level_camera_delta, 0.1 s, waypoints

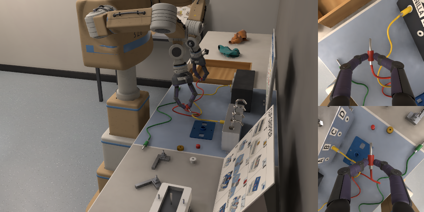R 105 647 1257, 16 96 -22, -96 10 -26, 9, tips 0 -13 145, 0 12 146. L 221 693 1667, 24 96 17, 69 -5 -73, 9, tips 0 13 145, 0 -13 146. Base. Camera 1647, -1 46 89, 100 2 0

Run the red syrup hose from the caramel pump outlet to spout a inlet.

R512500511501491498491t500518491i500473485 L509499494499511499491t500485493i500525488 B500500500
